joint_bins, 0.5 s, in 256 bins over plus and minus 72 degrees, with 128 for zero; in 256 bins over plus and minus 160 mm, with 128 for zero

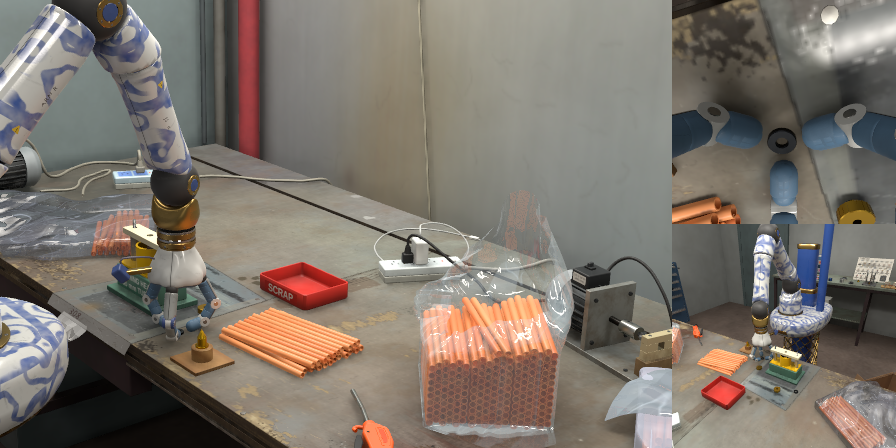R joints 2 36 12 121 -17 24 -23, 443 53 0, 0 0 -100, 70 71 0, 27, tips 0 -23 132, 18 10 131, -18 10 132. Torso joints 480. Base. Camera -387 -1312 718, 61 72 -32, 77 -64 2

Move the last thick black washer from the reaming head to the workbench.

128 128 128 128 128 128 128 102 128 123 131 134 131 132 122 131 131 128 128 128 128
